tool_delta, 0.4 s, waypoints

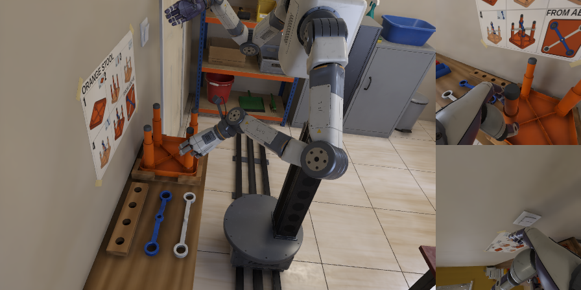R -96 294 1145, -3 -14 -99, -90 43 -3, 96, tips 15 -12 123, 21 106 124, 4 106 125, -13 107 122, -28 104 102. L -32 697 851, -39 81 44, 73 -1 68, 45, tips 15 -17 124, 24 -77 126, 6 -77 125, -10 -41 62, -21 -39 57. Base. Camera 839, 6 62 78, 99 -10 0

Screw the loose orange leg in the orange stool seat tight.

R500500500 L520501473501445501499t500500500i500500500m500500500r500500504l500500502
